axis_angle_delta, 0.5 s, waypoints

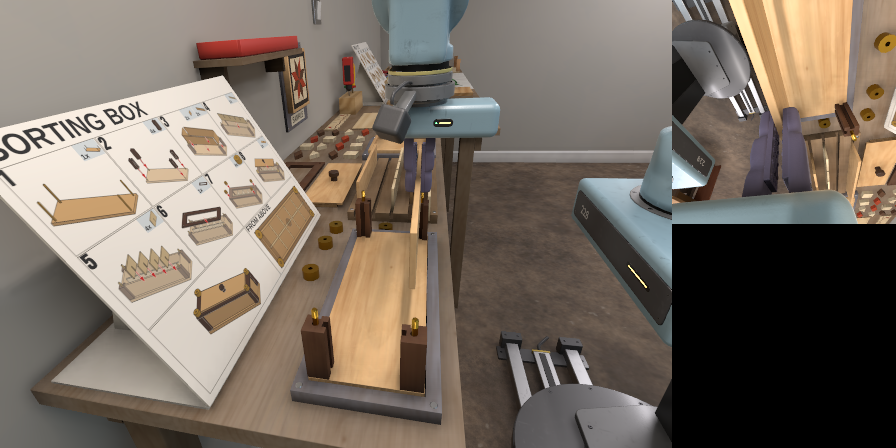R 453 164 141, 0 0 -100, 100 0 0, 5. Base. Camera 443 574 297, 23 -86 -46, -97 -22 -7

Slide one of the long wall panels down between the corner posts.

position: -0.6 2.6 -0.3; rotation: -0.05 1.00 0.02 0.5; gripper: 0.0
